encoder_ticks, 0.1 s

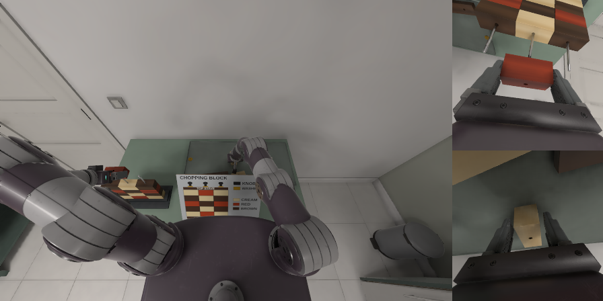R joints -16 98 -12 68 -42 6 52, 594 -52 40, 37 3 -93, -9 100 0, 57. L joints 63 12 48 91 68 33 -121, 346 494 320, 55 -3 -83, -1 100 -4, 86. Torso joints 918. Base. Head 0 54. Camera 17 3 964, 58 0 -81, 0 -100 0
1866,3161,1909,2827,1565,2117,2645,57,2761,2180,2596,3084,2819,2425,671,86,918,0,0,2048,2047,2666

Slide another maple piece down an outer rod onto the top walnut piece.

1868,3172,1909,2813,1582,2117,2626,17,2762,2185,2608,3075,2831,2421,656,76,918,0,0,2048,2048,2666
